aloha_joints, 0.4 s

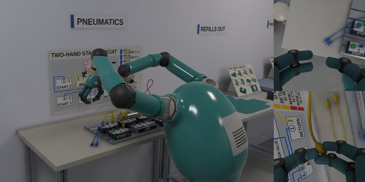R joints 143 28 -95 86 80 -97 -71, 578 9 1039, 60 -38 -71, -65 29 -70, 0, tips 0 -9 130, 12 13 132, -12 -2 128. L joints 106 129 -48 121 -61 95 -63, 346 421 1102, 28 0 -96, 0 -100 0, 21, tips 0 20 130, 12 -19 131, -12 -18 130. Torso joints 392. Base. Camera -709 1297 1489, 64 -73 -24, -75 -66 2
[1.843, 2.255, -0.846, 2.108, -1.059, 1.658, -1.101, 0.17, 0.000, 0.020, 0.130, 0.012, -0.019, 0.131, -0.012, -0.018, 0.130, 2.504, 0.497, -1.655, 1.494, 1.392, -1.697, -1.236, 0.00, 0.000, -0.009, 0.130, 0.012, 0.013, 0.132, -0.012, -0.002, 0.128, 0.392, 0.000, 0.000, 0.000]

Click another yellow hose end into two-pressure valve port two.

[1.843, 2.254, -0.844, 2.107, -1.059, 1.660, -1.101, 0.17, 0.000, 0.020, 0.130, 0.012, -0.019, 0.131, -0.012, -0.017, 0.130, 2.644, 0.353, -1.789, 1.587, 1.624, -1.841, -1.472, 0.00, 0.000, 0.009, 0.116, 0.012, -0.009, 0.117, -0.012, -0.010, 0.121, 0.391, 0.000, 0.000, 0.000]
